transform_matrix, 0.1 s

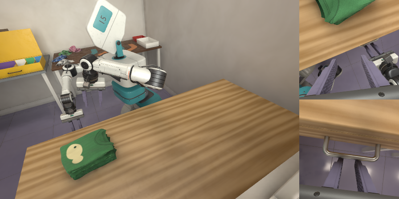R 509 77 709, 11 28 -95, 97 -24 5, 29. L 383 208 971, 12 -21 -97, 89 -41 20, 61. Base. Camera 535 916 1450, -49 -64 -59, -76 64 -6
right matrix: 0.216 0.970 0.115 0.509 0.929 -0.240 0.283 0.077 0.302 0.045 -0.952 0.709; gripper: 0.029
left matrix: 0.441 0.890 0.120 0.383 0.887 -0.411 -0.212 0.208 -0.140 0.200 -0.970 0.971; gripper: 0.061
base: 0.000 0.000 0.000

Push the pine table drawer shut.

right matrix: 0.215 0.970 0.116 0.509 0.928 -0.239 0.285 0.079 0.304 0.046 -0.951 0.710
left matrix: 0.441 0.890 0.120 0.383 0.887 -0.411 -0.213 0.209 -0.140 0.200 -0.970 0.971
